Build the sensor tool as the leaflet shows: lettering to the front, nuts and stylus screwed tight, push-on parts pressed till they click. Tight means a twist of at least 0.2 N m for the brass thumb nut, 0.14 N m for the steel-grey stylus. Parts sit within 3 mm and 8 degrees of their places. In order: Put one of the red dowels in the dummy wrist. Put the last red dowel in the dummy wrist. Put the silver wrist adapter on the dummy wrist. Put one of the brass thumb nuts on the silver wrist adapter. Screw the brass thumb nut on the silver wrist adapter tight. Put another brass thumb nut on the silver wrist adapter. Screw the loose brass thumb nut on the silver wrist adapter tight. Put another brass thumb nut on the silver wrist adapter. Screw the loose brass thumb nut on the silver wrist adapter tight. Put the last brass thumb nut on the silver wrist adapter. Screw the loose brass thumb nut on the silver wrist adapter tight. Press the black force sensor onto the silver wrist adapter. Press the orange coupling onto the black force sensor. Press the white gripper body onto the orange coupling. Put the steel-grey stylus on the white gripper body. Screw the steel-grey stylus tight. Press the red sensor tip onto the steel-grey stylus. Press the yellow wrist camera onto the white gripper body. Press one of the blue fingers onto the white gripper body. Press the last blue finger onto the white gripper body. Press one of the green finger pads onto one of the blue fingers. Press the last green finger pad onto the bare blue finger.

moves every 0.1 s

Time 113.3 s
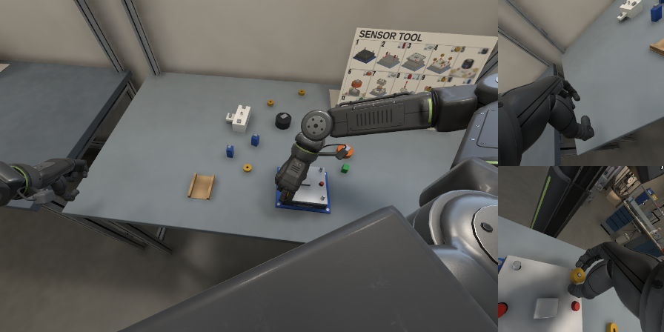C558 R528630309500600500452500412033t513517604i520562605m506562606r492534554l482533548e599553310 L398612306500600500499500400020t514483590i514438592m505464562r491466555l482468550e373543215 E477557

R500499499500429499500r500500502l501500501e445492542
R500499499500429499500l501500501e439482541
R500499500500429499500l500500501e431469538 Le500500500
R501499501500431498500l500500501e428462532
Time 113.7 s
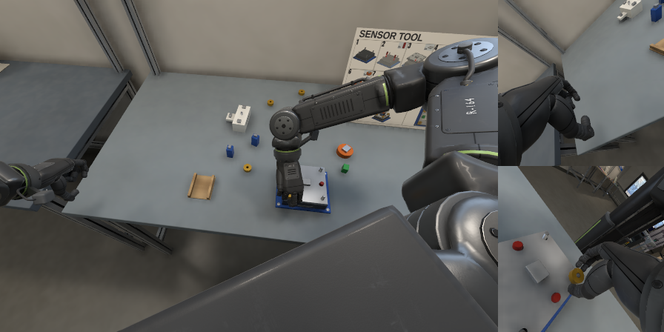C558 R528630309499600500527500404033t513516604i520562605m506562606r492534555l482533549e582549323 L398612306500600500499500400020t514483590i514438592m505464562r492466555l482468550e373543215 E477557

R501499501501438498500e434465523
R502499501501449498500e445470515
R502499500501467499500l500500501
R502499500500482499500
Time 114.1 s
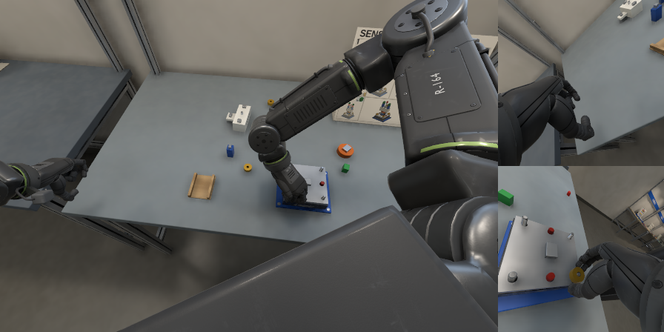C558 R528629309500600500576500435033t513516604i520562605m506562606r492534556l482533549e565539329 L398611305500600500499500400020t514483590i514438592m505464562r492466555l482468550e373543215 E477557

hold
hold
hold
hold
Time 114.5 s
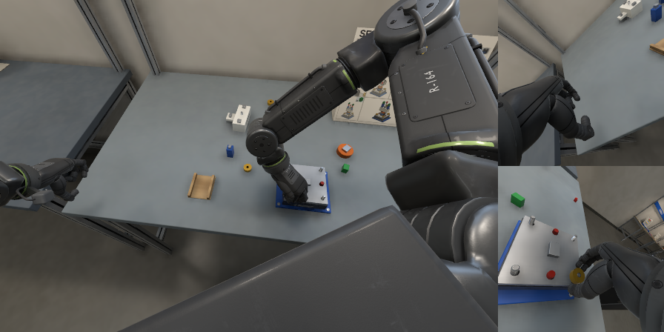C558 R528629309500600500580499440033t513516604i520562605m506562606r492534556l482533550e562538329 L398612305500600500499500400020t514483590i514438592m505464562r492466555l482468550e373543215 E477557

R501500500501496500500t500503500i500498500m500497500
R502500500501493500500t500505500i500496500m500494500
R502500499500493500500i500496500
R501500499500496500500t500504500i500496500m500494500
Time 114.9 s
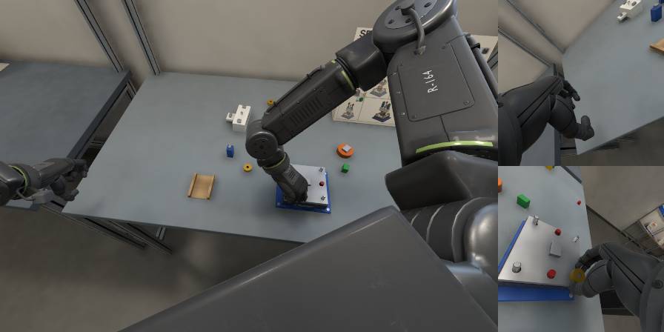C558 R529629309500600500583500445025t513521604i520558605m506557606r492534556l482533550e562538329 L398612306500600500499500400020t514483590i514438592m505464562r491466555l482468550e373543215 E477557

R501500499500499500500t500504500i500496500m500499499
R500500500500503500500t500499500i500496500
R501499500500518500500i500495500e510500498
R501499499500535501500t500504499i500499499m499496499
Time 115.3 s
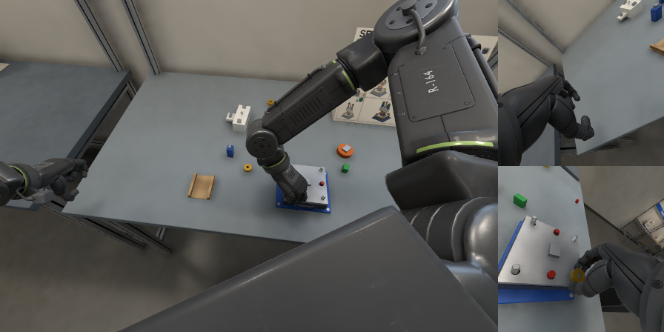C558 R529629309501600500578499438024t513520605i520555606m506557605r492534556l482533550e562538329 L398612306500600500499500400020t514483590i514438592m505464562r491466555l482468550e373543215 E477557

R501499499501552501500t501513497i499495498m499493498r500500498l501500498
R501500499500562501500
R500500499500568500500t501514496i499494498m500493498r500500497e558519479
R500500499500570500500t501515496i499493498m500492497l500500498e566528471
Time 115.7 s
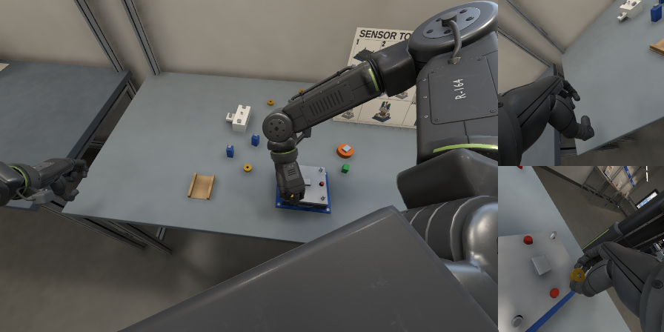C558 R528629309500600501524500403020t513523604i520555605m505556605r492534553l482533548e576541325 L398612305500600500499500400020t514483590i514438592m505464562r491466555l482468550e373543215 E477557

R500500499500571500500t501517495i499491498m500491497r500500498e570534462 Le500499502
R501499499500571501500t501519494r500500498l500500498
R501500499500571501500t501520493i498490497r500500498l501500498
R501500500500571501500i498491497r500500498
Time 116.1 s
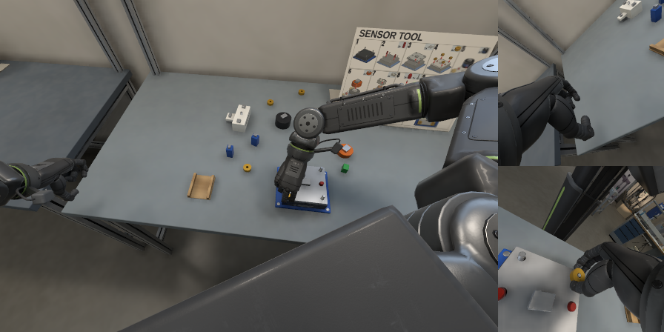C558 R528629309501600500450501414019t512523604i521554605m505555605r492534551l482533546e596550313 L398611306500600500499500400020t514483590i514438592m505464562r492466555l482468550e373543215 E477557

R501500500500571501500m500491496r500500498l500501498
R501500500500570501500
R500499500500567501500t502519494m500490496r500500498l500500498
R500500499501562501500
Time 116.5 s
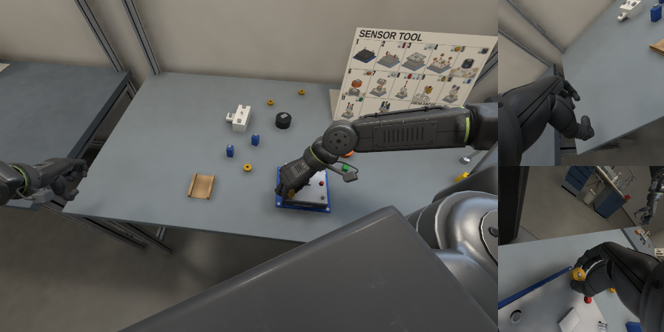C557 R529629310502600500404501471019t513524604i521555605m506556605r492534549l482534544e610552298 L398612306500600500499500400020t514483590i514438592m505464562r492466555l482468550e373543216 E477557

R500499499501554501500t502518494i498489497m499489496r500501498l500501499
R500499499501545501500
R499499500500530502500
hold
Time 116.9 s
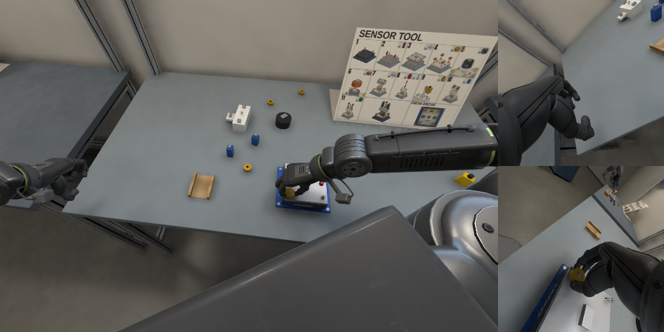C557 R528629310501600500401501515019t513524604i521555605m505556605r492535548l482535543e615552289 L398612306500600500499500400020t514483590i514438592m505464562r491466555l482468550e373543216 E477557

hold
Ri497490497r499501499
hold
hold
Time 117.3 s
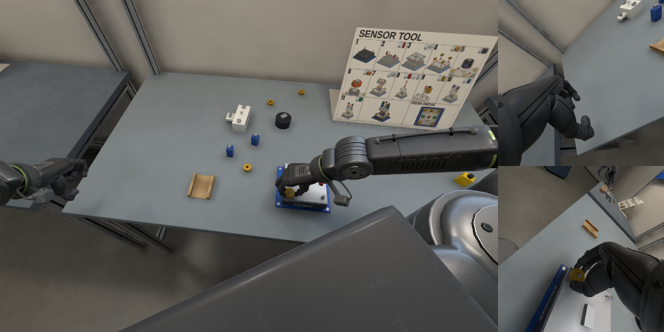C557 R528629309500600500402500521019t513523604i520555605m505555605r491536547l482535543e615553289 L398612306500600500499500400020t514483590i514438592m505464562r491466555l482468550e373543216 E477557

Rt502518494i498491497m500493497
Rt501514497i499496500r500500501
Rt500499502i500510503m500504501r500496510l502497503
Rt500480502i500524502m500517502r500501536l503494520
Rt499472500i499530499m499530501r498533554l500508541
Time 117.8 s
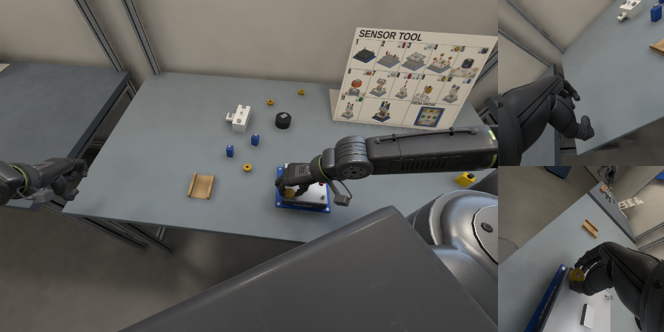C557 R528629310500600500402500521024t513522605i520559607m505557605r491533552l483533545e615553289 L398612306500600500499500400020t514483590i514438592m505464562r491466555l482468550e373543216 E477557

Rt500473498i498522497r495552546l495541544
Rt500481496i498513496r497549522l490556526
Rm499509499r501531502l495545505
Rt500495499r502514498l498523494
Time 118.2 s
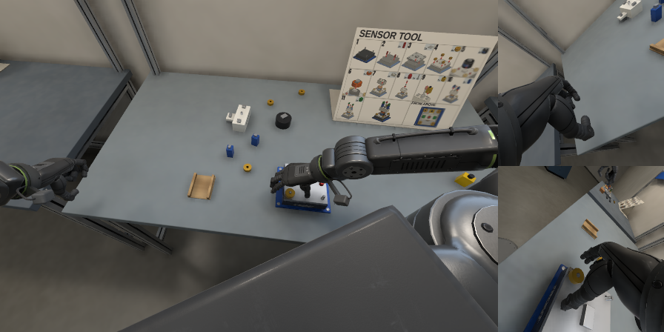C558 R528629310500600500402500520080t512493604i518587605m504585606r488580604l477573592e615553289 L398612306500600500499500400020t514483590i514438592m505464562r491466555l482468550e373543216 E477557

Ri500501500l500509495
Ri500499500
Ri500500501
hold
R501499498500499500500t500506501i500495501m500498499r500498500l500497502
R501500498500489500500t500512501i500488501m500493499r500493500l500493504
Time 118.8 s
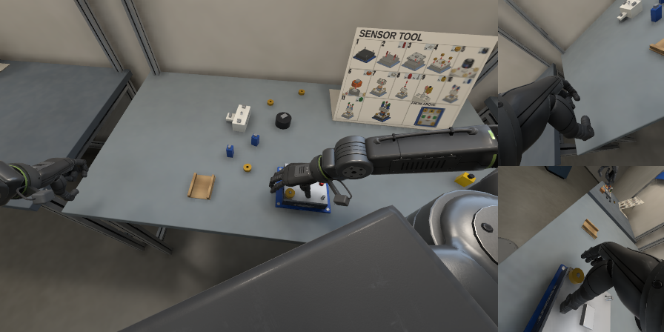C558 R528629310500600500402500520081t512491604i518588604m503589606r489589603l477585587e615553289 L398612306500600500499500400020t514483590i514438592m505464562r491466555l482468550e373543216 E477557

R501500497501477499500t500515501i500485501m500489500r500489500l500489504
R501500497501462499500t500513500i500488500m500487500r500489500l500489503
R501499498500452500500t500512500i500488500m500487500r500489500l500488501
R500499499499443500500t500512500i500489500m500488500r500489500l500492499
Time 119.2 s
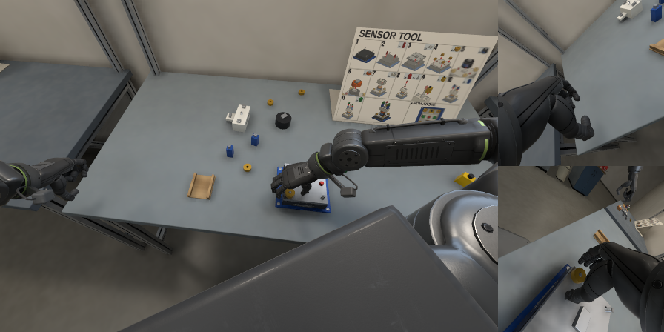C558 R529630309502600501401502488053t512507604i518571605m503575605r490576603l477570593e613552292 L398612306500600500499500400020t514483590i514438592m505464562r492466555l482468550e373543216 E477557

R499498500499437501500t500508500i500495500m500488500r500489500
R499498499499433501500t500505500i500496500m500495500r500490500l499500499
R499498499499433501500m500495500r500495500l499500500
R499498499499440500500t500503500i500496500m500501500r500497500
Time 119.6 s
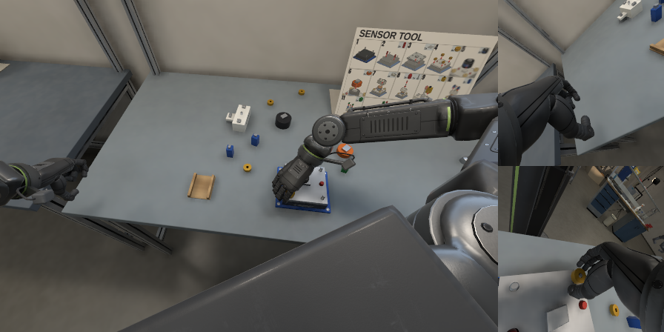C558 R529629309500600501431501428037t512515605i518564605m503565605r490564603l477566592e605553305 L398612306500600500499500400020t514483590i514438592m505464562r491466555l482468550e373543216 E477557

R500499500499450500500t501500500i500499500m500499500l500499500
R500499499499466499500t500504500i500497500m500499500
Rt500499500i500501500m500498500
R501500499
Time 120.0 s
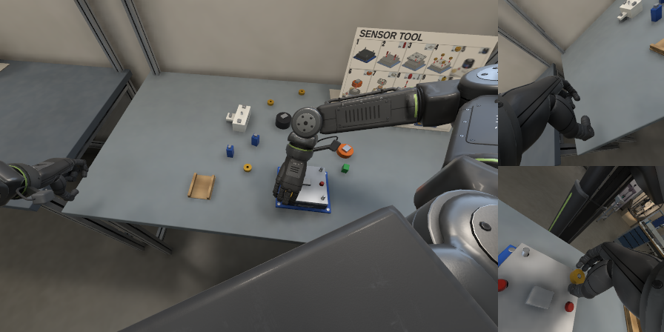C558 R529629309500600500469500405033t513517605i518561605m503564605r490564603l477565592e596553313 L398612306500600500499500400020t514483590i514438592m505464562r491466555l482468550e373543215 E477557

Rt500499500
hold
hold
Rt500502500i500497500m500498500r500497500l500497500
Rt500505500i500495500m500495500r500494500l500494500
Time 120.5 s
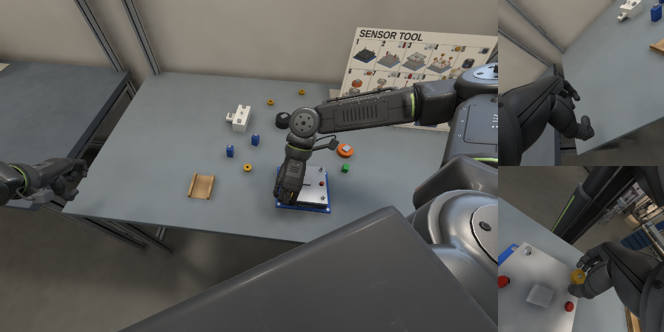C558 R529629309501600500471500404033t513517605i518562605m503562605r490562603l477563592e596553313 L398612306500600500499500400020t514483590i514438592m505464562r491466555l482468550e373543215 E477557

Rt500505500i500495500
Rt500505500i500494500m500495500r500494500l500495500
Rt500505500i500494500m500495500r500494500l500495500
R500500499500502500500t500499500i500494500m500495500r500494500l500495500
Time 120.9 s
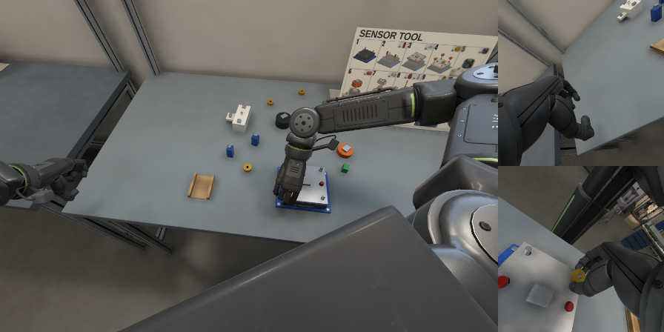C558 R529629309501600500471500404023t513521605i518556606m503556605r490555603l476557592e596553313 L398612306500600500499500400020t514483590i514438592m505464562r492466555l482468550e373543215 E477557

R500500499500510500500t500499500i500499500m500498500r500494499l501495500
R500500499500520500500t501514496i499492498m500497499
R501500500501528501500t503529489i499486495m500495497
R501500500501531501500t503532486i499483493m500492496l500499500
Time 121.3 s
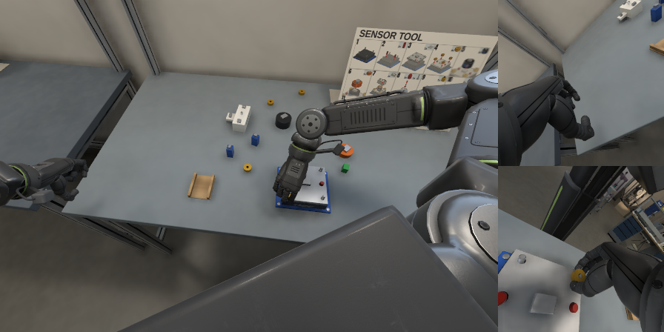C558 R529629309501600500452500412019t512523604i518554606m503556605r490550602l477553592e599554310 L398612306500600500499500400020t514483590i514438592m505464562r492466555l482468550e373543215 E477557

R502500501501533501500t504529488m500491496
R501499502500533500500t505528488i498482493m501489496l500498500
R501499502500533500500t506524491i498484494
R501499502500533500500t507525490i498482494m501488496
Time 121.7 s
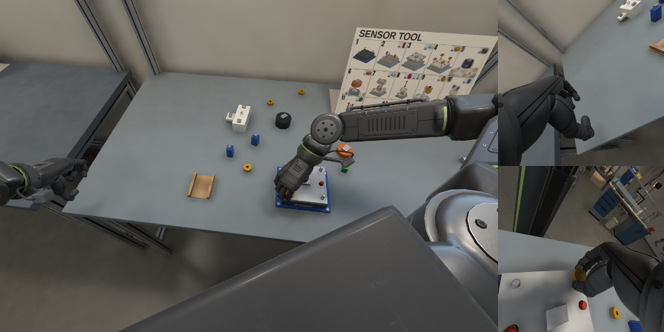C557 R529630309501600500424501435019t510525604i518555605m504558605r490550602l477551592e605554304 L398611306500600500499500400020t514483590i514438592m505464562r491466555l482468550e373543216 E477557

R501499502501534501500t508529487i499480492m500487495
R501499502501532501500t509532485i498478491m500486494
R501499502501524501500t509531485m500485494
hold
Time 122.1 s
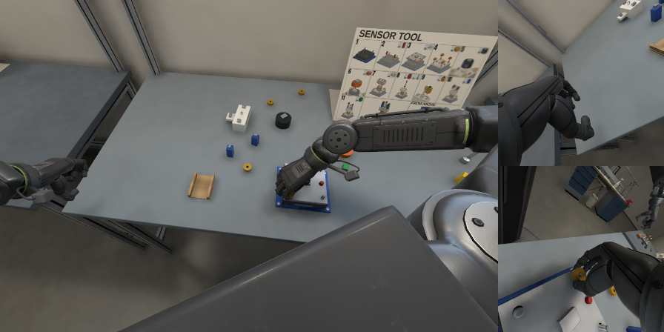C557 R529630309500600500408500461017t509526603i521555606m503558605r490550602l477551592e610553297 L398612306500600500499500400020t514483590i514438592m505464562r491466555l482468550e373543216 E477557

Rt510530486
hold
Rt511530485
hold
